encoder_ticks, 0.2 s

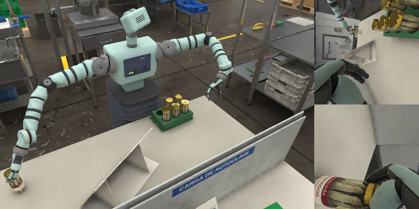R joints 21 91 -54 57 62 -23 25, 359 -823 119, -16 -58 -80, 96 -29 2, 47, tips 13 9 105, 18 69 105, 3 68 105. L joints 48 97 -58 103 164 -51 -108, 461 340 232, 55 -17 -82, 16 98 -9, 65, tips 13 -1 105, 18 -78 105, 3 -78 105. Torso joints 292. Base. Camera 1311 -553 1088, -69 39 -61, 49 87 0
2292,3082,1436,2697,2753,1791,2332,47,13,9,105,18,69,105,3,68,105,2599,3151,1391,3224,3917,1468,821,65,13,-1,105,18,-78,105,3,-78,105,292,0,0,2048

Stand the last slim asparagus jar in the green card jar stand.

2268,3145,1444,2771,2763,1794,2354,32,15,36,99,17,49,101,4,57,103,2597,3153,1391,3224,3920,1468,817,65,13,0,105,18,-78,105,3,-79,105,292,0,0,2048
